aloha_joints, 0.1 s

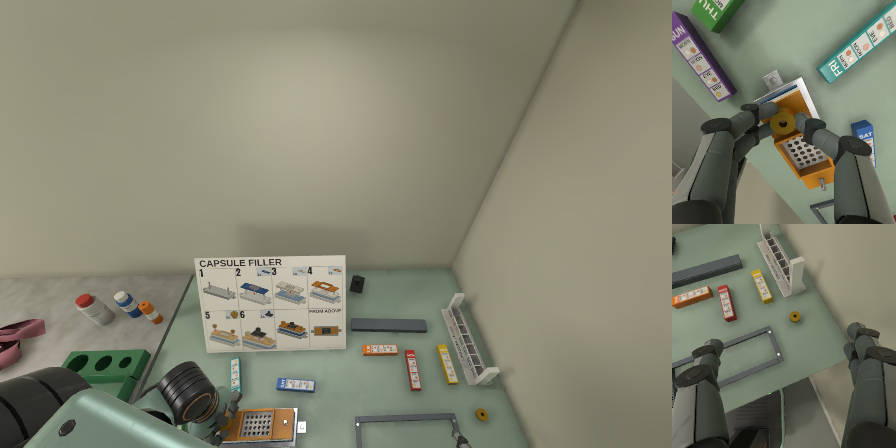R joints -55 5 139 -1 -41 96, 296 -247 163, 68 0 -73, 0 -100 0, 126, tips 0 -75 146, 12 74 147, -12 74 147. L joints -48 33 130 22 -78 -169, 176 312 76, 0 0 -100, 99 -17 0, 16, tips 0 18 145, 12 -15 146, -12 -15 146. Torso joints 915. Base. Camera 128 27 823, 70 24 -67, 32 -95 0
[-0.835, 0.568, 2.272, 0.382, -1.369, -2.953, 0.13, 0.000, 0.018, 0.145, 0.012, -0.015, 0.146, -0.012, -0.015, 0.146, -0.955, 0.094, 2.426, -0.019, -0.722, 1.675, 1.00, 0.000, -0.075, 0.146, 0.012, 0.074, 0.147, -0.012, 0.074, 0.147, 0.915, 0.000, 0.000, 0.000]

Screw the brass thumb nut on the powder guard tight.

[-0.838, 0.573, 2.274, 0.384, -1.366, -2.932, 0.01, 0.000, 0.015, 0.144, 0.012, -0.012, 0.145, -0.012, -0.012, 0.145, -0.954, 0.092, 2.426, -0.019, -0.722, 1.673, 1.00, 0.000, -0.075, 0.146, 0.012, 0.074, 0.147, -0.012, 0.074, 0.147, 0.915, 0.000, 0.000, 0.000]
